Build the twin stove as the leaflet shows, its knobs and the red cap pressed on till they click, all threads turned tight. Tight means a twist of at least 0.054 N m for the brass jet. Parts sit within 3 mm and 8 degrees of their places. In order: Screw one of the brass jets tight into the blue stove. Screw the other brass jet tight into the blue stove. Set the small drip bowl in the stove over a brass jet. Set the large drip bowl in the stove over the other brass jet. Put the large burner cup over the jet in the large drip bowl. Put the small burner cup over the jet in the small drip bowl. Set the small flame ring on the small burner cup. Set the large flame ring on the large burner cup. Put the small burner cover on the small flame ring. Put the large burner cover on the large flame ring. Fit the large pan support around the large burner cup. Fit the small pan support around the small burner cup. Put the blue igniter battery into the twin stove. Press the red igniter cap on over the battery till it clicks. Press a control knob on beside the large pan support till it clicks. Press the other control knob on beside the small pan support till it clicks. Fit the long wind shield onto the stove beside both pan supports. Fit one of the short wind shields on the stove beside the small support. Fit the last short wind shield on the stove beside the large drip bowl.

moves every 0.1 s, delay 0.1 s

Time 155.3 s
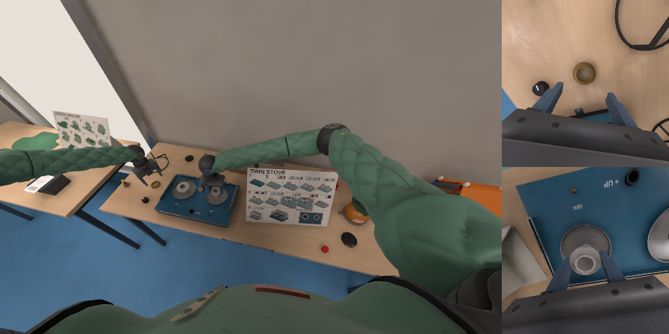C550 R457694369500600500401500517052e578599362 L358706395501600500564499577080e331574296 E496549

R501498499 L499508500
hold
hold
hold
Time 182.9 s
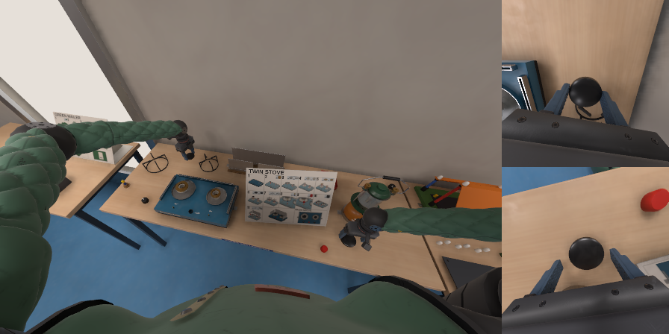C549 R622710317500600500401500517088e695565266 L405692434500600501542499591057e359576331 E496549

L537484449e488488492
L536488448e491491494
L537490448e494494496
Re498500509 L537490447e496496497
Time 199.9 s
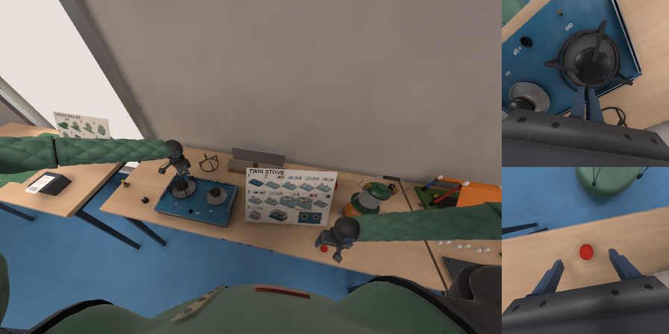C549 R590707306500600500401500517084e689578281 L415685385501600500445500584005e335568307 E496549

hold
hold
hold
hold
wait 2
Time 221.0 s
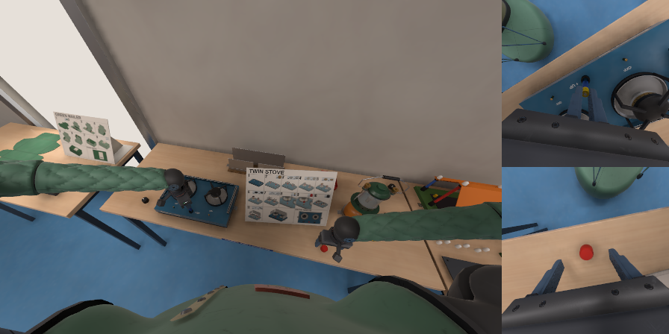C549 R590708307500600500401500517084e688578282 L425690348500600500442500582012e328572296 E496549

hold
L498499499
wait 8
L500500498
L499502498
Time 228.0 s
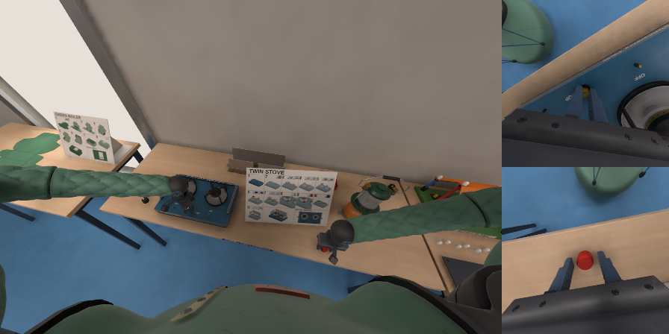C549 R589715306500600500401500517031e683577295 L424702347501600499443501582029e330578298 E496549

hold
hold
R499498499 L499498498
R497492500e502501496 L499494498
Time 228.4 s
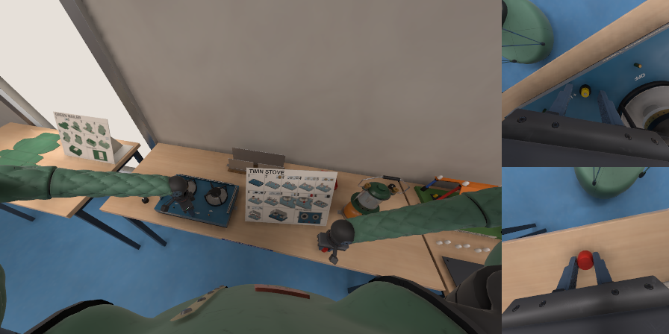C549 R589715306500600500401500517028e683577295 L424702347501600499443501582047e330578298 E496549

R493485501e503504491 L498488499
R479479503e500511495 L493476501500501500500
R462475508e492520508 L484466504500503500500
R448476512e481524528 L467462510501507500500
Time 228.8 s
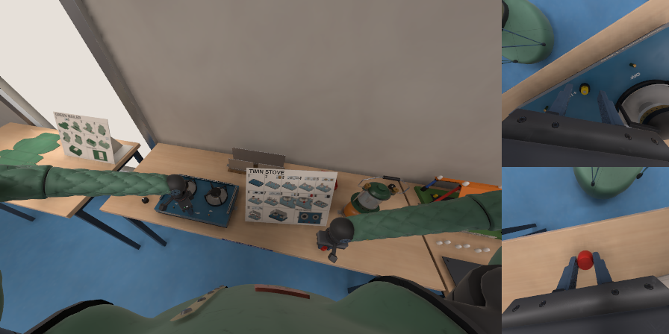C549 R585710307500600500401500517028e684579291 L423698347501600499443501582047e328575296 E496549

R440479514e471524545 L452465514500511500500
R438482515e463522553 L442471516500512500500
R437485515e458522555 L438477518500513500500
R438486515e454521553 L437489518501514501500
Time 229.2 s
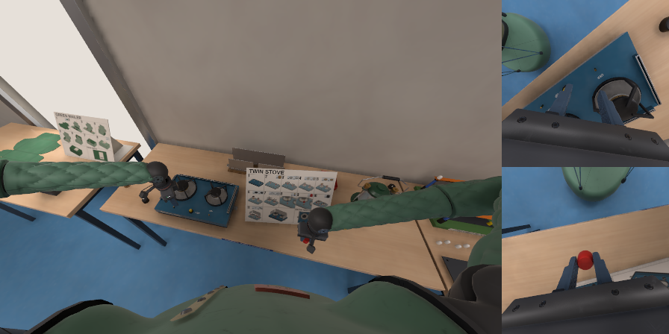C549 R559701314500600500401500517028e669591312 L403683353501600499456501590047e319563280 E496549

R439488514e451520551 L438501518501514501500
R438488515e448518549 L439514518500513501500
R439489515e446517546 L442525516500513500500
R439489515e444515542 L445533516501513500500
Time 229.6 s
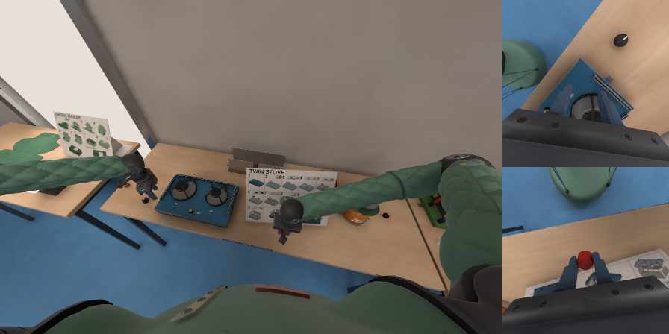C549 R534696320500600500401501517028e649599331 L378685361500600499474501597047e316562273 E496549

R439490515e442514539 L447536515501512501500
R438490515501500501500e441511536 L453536514501510501500
R438490515 L461535512501509501500
R439490515 L476528507501506501500
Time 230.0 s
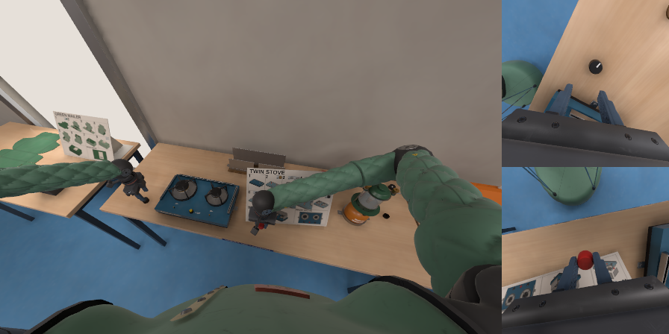C549 R508692326500600500401500517028e625604346 L357701367501600500490500600047e318567275 E496549

R440491515 L490519502
R439491515 L499509500
R438491515
R438493515
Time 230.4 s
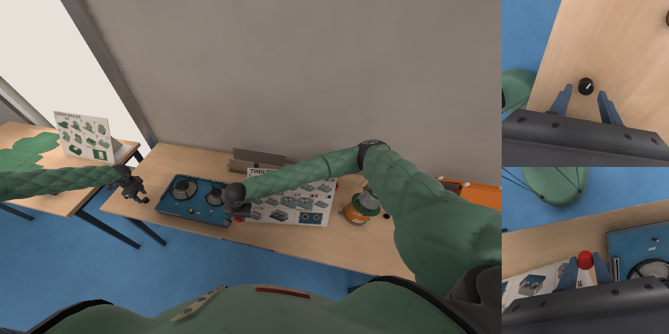C549 R483689332500600500401500517028e601607354 L352708368500600500494500600047e320569277 E496549

R439495515 L501498498
R439496515
R438498515500500500500
R439501514
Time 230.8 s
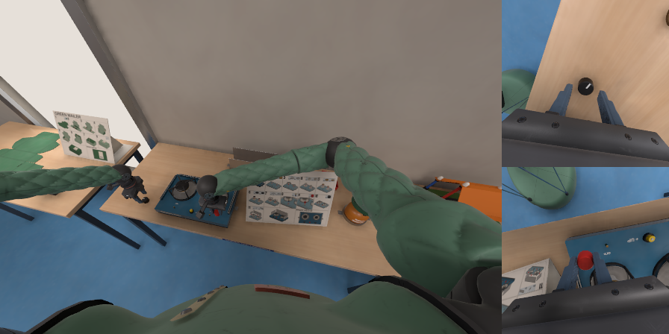C549 R460688338500600500401500517028e582609358 L352708368500600500494500600047e320569277 E496549

R439503515
R444508514
R452512512 L501498499500501500500
R469515507
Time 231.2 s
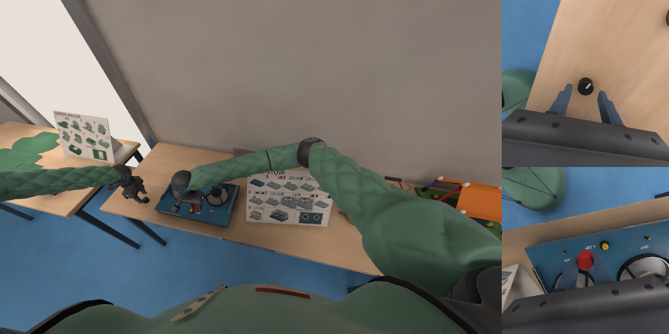C549 R435690344501600499401501517028e559610358 L353708368500600500494500600047e321569277 E496549

R487514503 L502497499500500500500
R499509500 L502497499
hold
hold
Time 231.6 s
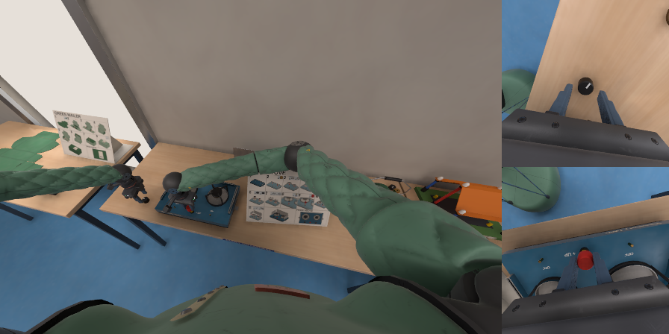C549 R427695346500600500401500517028e550613356 L353708368500600500495500600047e321569277 E496549

hold
hold
hold
R502499500 L502498498
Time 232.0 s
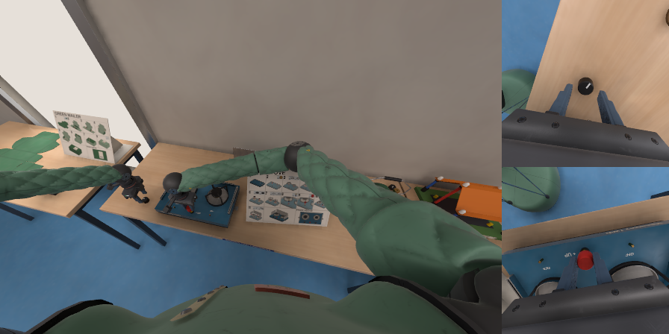C549 R427695346500600500401500517028e550613356 L353708368500600500495500600047e320569277 E496549

hold
R502499499 L502497499
hold
hold
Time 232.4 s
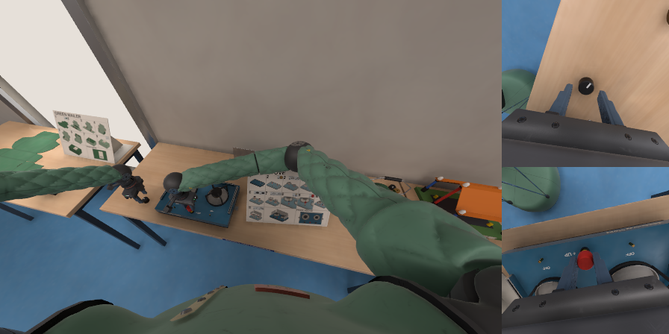C549 R427696346500600500401500517028e550613356 L353708368500600500495500600047e321569277 E496549

hold
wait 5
L501502499
L501507499
L501513499
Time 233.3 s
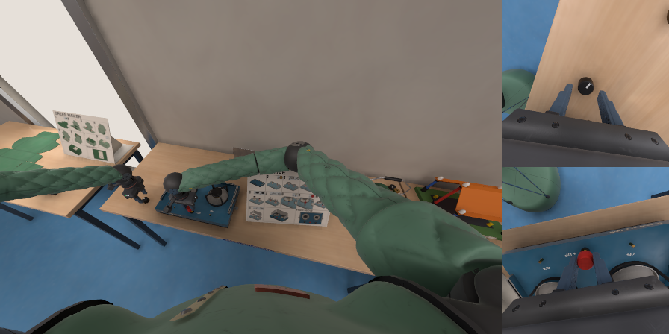C549 R427696346500600500401500517028e550613356 L353710368500600500495500600047e321570278 E496549

L501515499
L501512500e509509517
L501507499e507506513
hold
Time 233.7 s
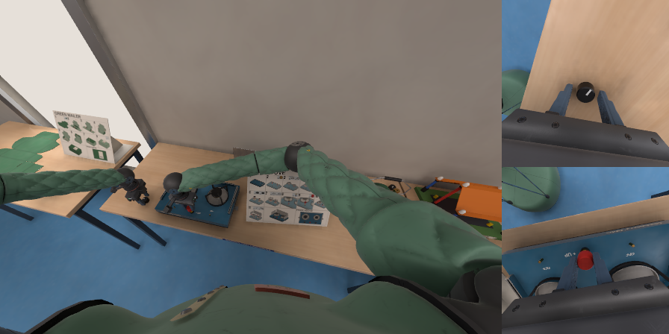C549 R427696346500600500401500517028e550613356 L353716368500600500495500600047e323572281 E496549

hold
hold
hold
hold
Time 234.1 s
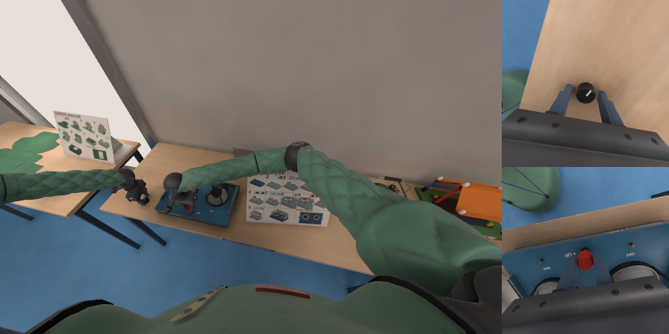C549 R427696346500600500401500517028e550613356 L353716368500600500495500600047e322572281 E496549

R501500500
R502501500
R502502499
R502502499 L501498499
R502503499
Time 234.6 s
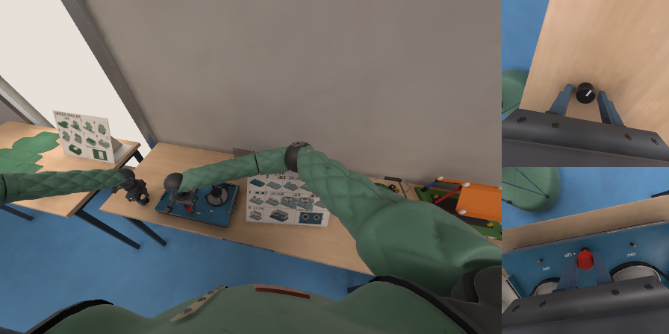C549 R427697346500600500401500517028e550613356 L353716368500600500495500600047e323572281 E496549

R501503499
R501504499
R501504499
R501504499
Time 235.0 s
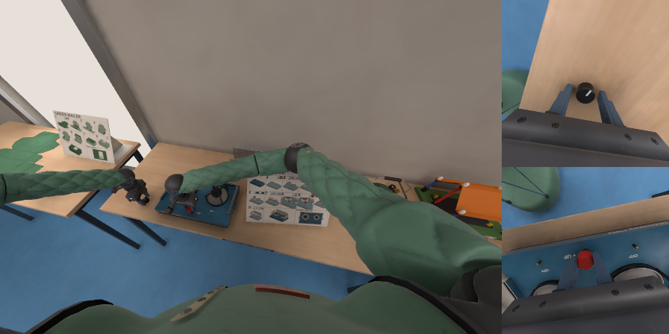C549 R427699346500600500401500517028e550614355 L353716368500600500495500600047e323572281 E496549

R501503499
R501502499
R501501499
R501500499
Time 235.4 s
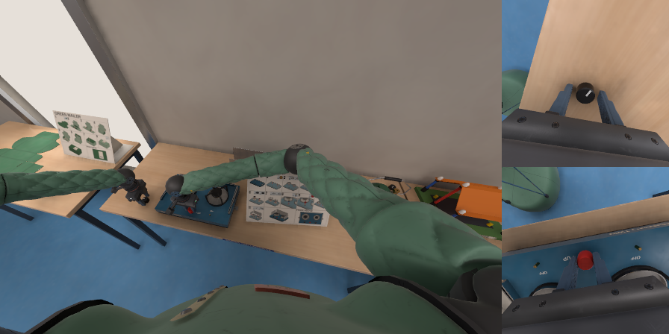C549 R427701346500600500401500517028e550615355 L353716368500600500495500600047e323572281 E496549

R500500500
R500500499
hold
R501499498
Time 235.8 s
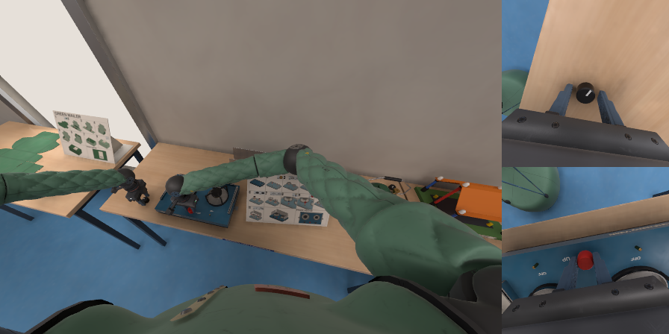C549 R427701347500600500401500517028e550615355 L353716368500600500495500600047e323572281 E496549

R502499498
R503499499
hold
R502498500
hold
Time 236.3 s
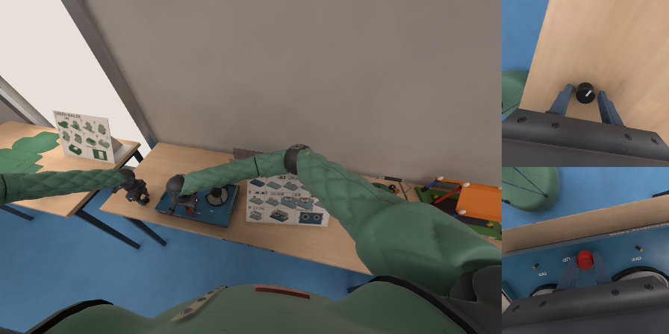C549 R427701346500600500401500517028e550615355 L353716368500600500495500600047e323572281 E496549

R501499500
R500499500
hold
R501499499
R502501499
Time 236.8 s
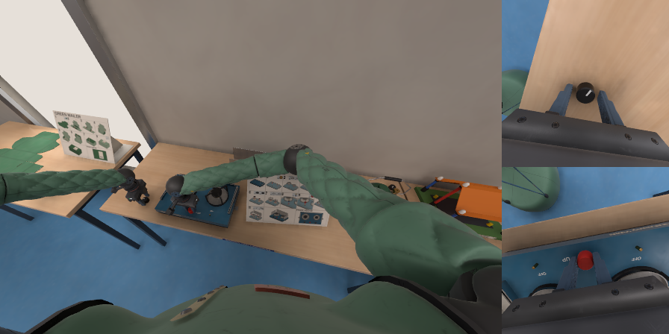C549 R427702347500600500401500517028e550615355 L353716368500600500495500600047e323572281 E496549

R502502499
R501503499
R501503499
R501503499
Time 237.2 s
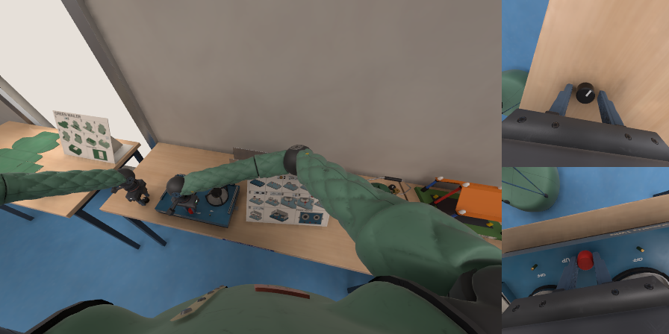C549 R427703347500600500401500517028e550616355 L353716368500600500495500600047e323572281 E496549

hold
R501498499
hold
R501499499
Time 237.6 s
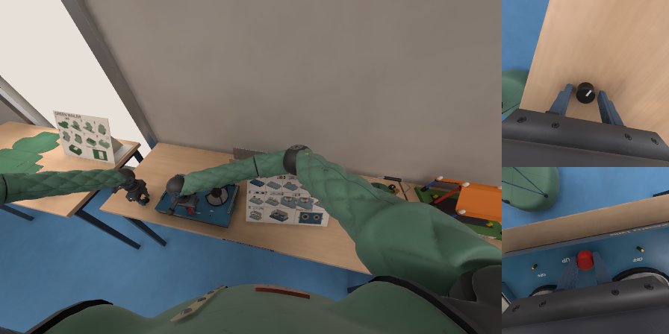C549 R427702347500600500401500517028e550616355 L353716368500600500495500600047e323572281 E496549

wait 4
R501500499
R501502499
R501503499
R501504499 L501498499
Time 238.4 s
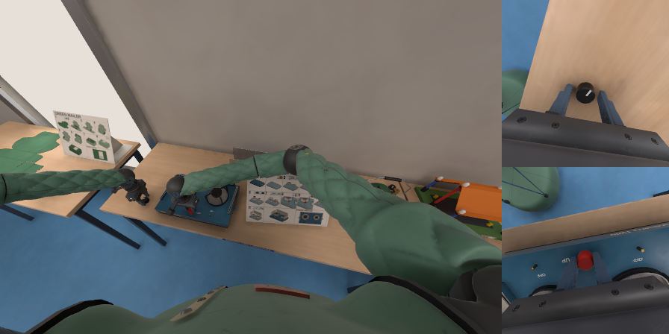C549 R427703347500600500401500517028e549616355 L353716368500600500495500600047e322572281 E496549

hold
R501505499
R502506499
R502506499
R502506499
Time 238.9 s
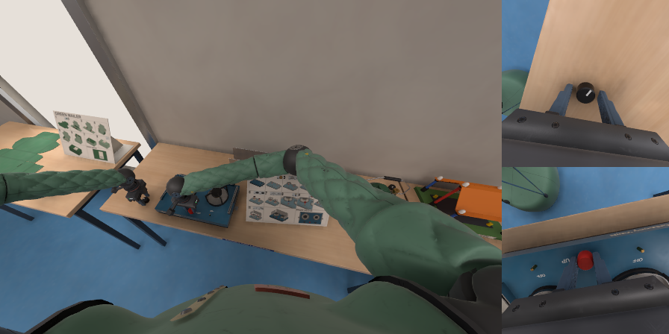C549 R427703347500600500401500517028e549616355 L353716369500600500495500600047e322572281 E496549

R502507499
hold
R501508499
R501509499
R502510499
hold
R502511499
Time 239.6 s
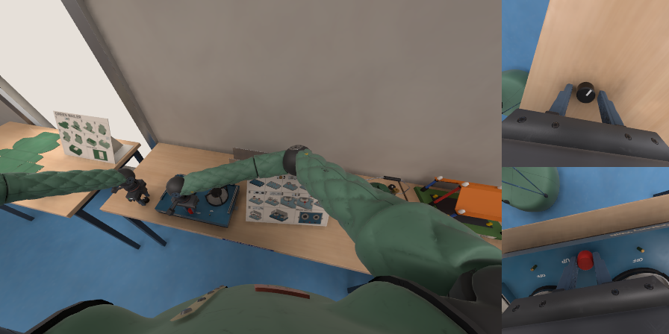C549 R427703347500600500401500517028e549616355 L353716369500600500495500600047e322573282 E496549

R502512499
hold
R502512499
R502512499
R501513499
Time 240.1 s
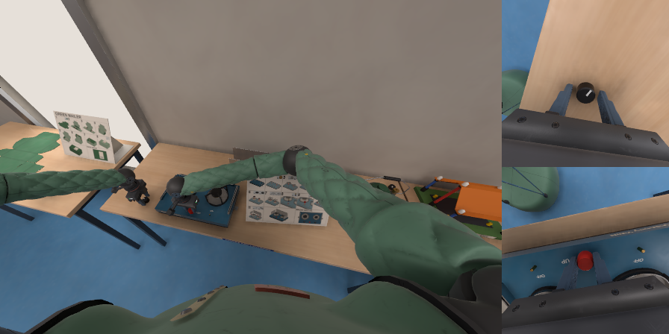C549 R427703347500600500402500517028e549616355 L353716369500600500495500600047e322573282 E496549

hold
R501512499
R501512499
R502513499
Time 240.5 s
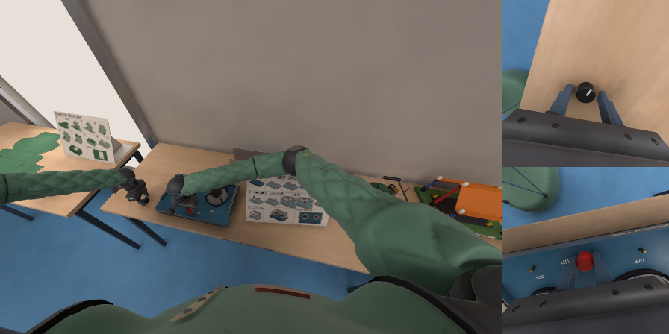C549 R426704348500600500401500517028e548616355 L352716369500600500495500600047e322573282 E496549

R501499499
hold
hold
hold
hold
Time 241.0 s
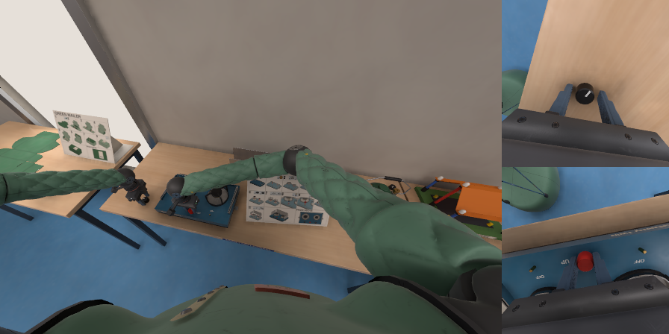C549 R427704346500600500402500517028e549616354 L353716368500600500495500600047e323572281 E496549

hold
R500498499
R500497499
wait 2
R501497499500500500520 L501498499500500500460
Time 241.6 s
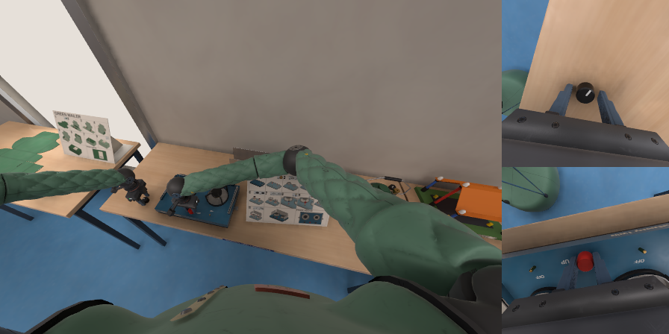C549 R427704346500600500402500517028e549616354 L353716368500600500495500600047e322572281 E496549

L501498499500500500460
L501498499500500500460
L501499499500500500490
L502497499500500500490
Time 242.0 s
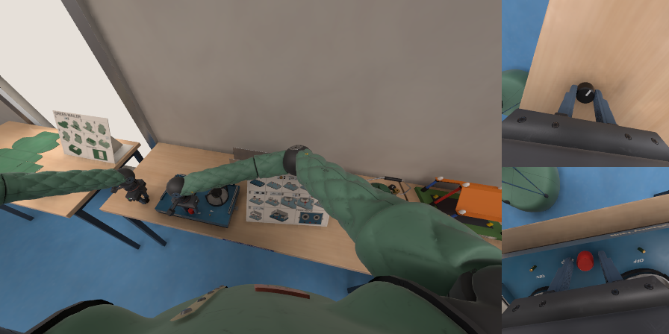C549 R427703347500600500402501517048e549616354 L353716368500600500495500600031e323572281 E496549

R501496500 L503491498500501500490
R501491500 L505481497501503500500
R503480499500501500500 L515468493501511500500
R508469499500504500500 L526457489500520500500
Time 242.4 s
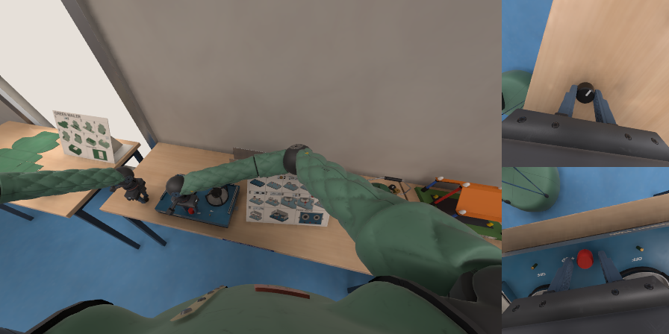C549 R427701346501600499402501517048e550615355 L354711367500600501498499600031e322571279 E496549

R522459502500512500500 L536452485500527501500e495481493
R537457505500520500500 L540454484500530500500
R548456506500526500500 L543463483500533500500
R551456506500529500500 L544475482499535500500
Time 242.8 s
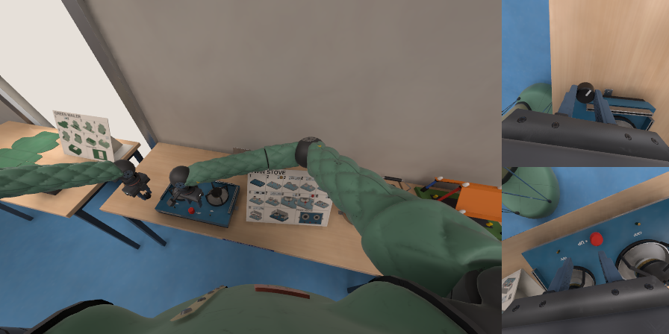C549 R440683349500600500409500542048e565608360 L371691361500600501542499591031e318562272 E496549

R553457506500530499500 L545486481499536500500
R552459505499530499500e549493498 L544495481500535500500
R554457505500531500500e552493495 L544500481500535500500e507509516
R554458504500530500500 L543502482500534500500e508511518
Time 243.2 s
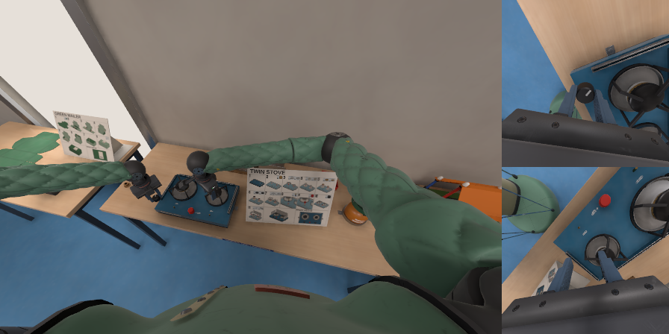C549 R459668351500600499431501573048e581605360 L386688355500600501577499563031e318562274 E496549

R554458504500530499500 L541505482500532500500
R554459504499530499500 L537508484500529500500
R554460504500530500500 L524511489500519500500
R555463503500531500500 L512512495500509500500
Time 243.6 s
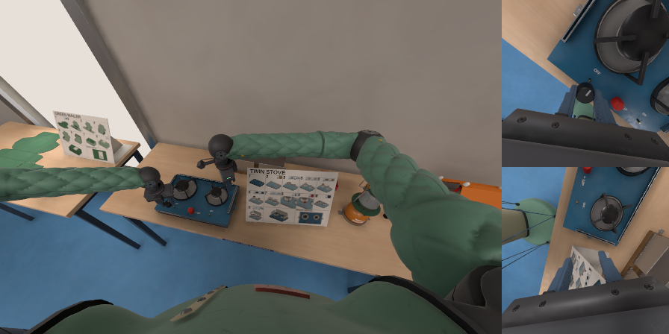C549 R481650353500600499468501595048e604600357 L402691349500600500597500524031e320565280 E496549

R557469503500532499500 L504508498
R559477503499533499500
R561484503499534499500
R562488503500535500500
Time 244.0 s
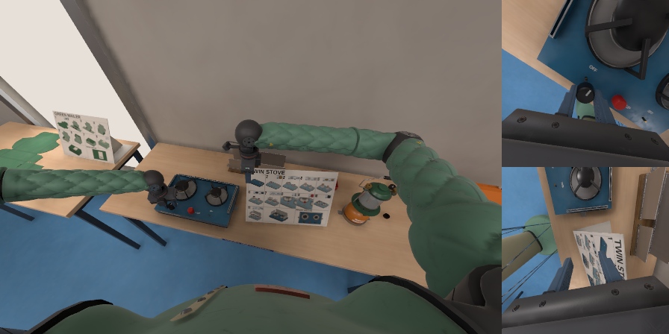C549 R507638355500600499520501598048e632595345 L403694348501600500598499520031e322567283 E496549

R562491503500535500500
R561492503500534499500
R561492503500534499500e548487462
R560492503500533499500e545485461 L500499499500501500500
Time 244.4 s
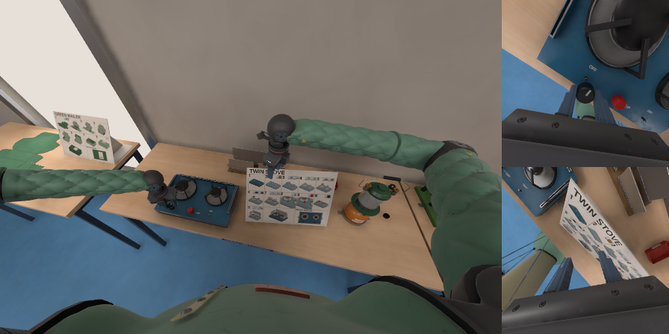C549 R532635358500600500565501576048e654591329 L403694348500600500598500520031e321567283 E496549

R560493503500533500500e543485458
R562493503500534500500e542485455
R560492503500533500500e538483456
R561492504500534499500e536480456
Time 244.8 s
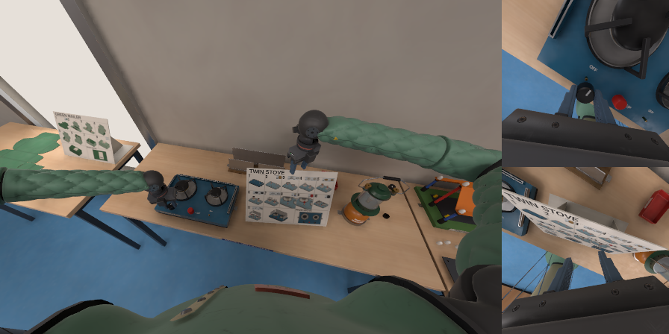C549 R557633360499600500593501537048e673584310 L402695348501600500598499519031e321567283 E496549

R560493504500534499500
R560493504500533499500
R560493504500533500500
R559492505500534500500
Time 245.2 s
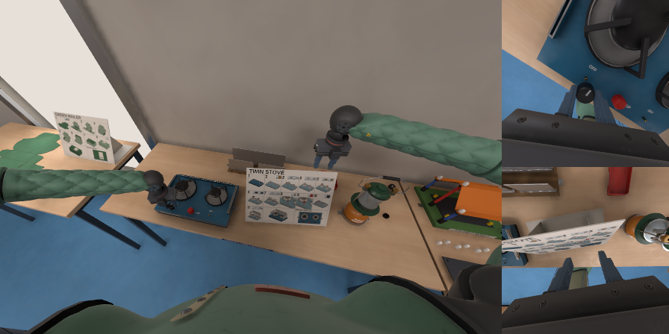C549 R578630362500600500600500495048e683577296 L402695349500600500598500519031e321567284 E496549

R560492505500535500500
R560492506500534499500
R560493506500533499500
R560493507500534499500
